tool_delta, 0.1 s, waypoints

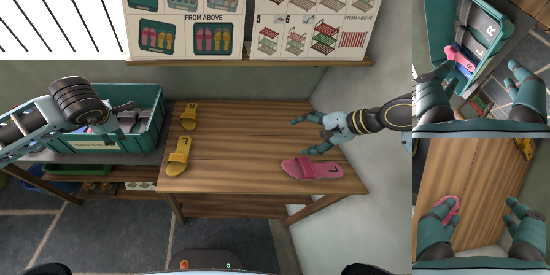R 315 383 329, -35 83 44, -33 -55 77, 84, tips 18 -51 132, 19 50 132, -19 50 132, -19 -50 132. L -305 361 351, -30 81 50, 41 59 -70, 90, tips 19 53 131, 19 -53 131, -19 -52 131, -19 53 131. Base. Head 0 50. Camera 596, 0 77 64, 100 0 0

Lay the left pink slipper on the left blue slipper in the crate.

R480468513507501454506t500497500i500504500m500503500r500497500 L500500500499500500499t500500500i500500500m500500500r500500500 B500499500 E504498
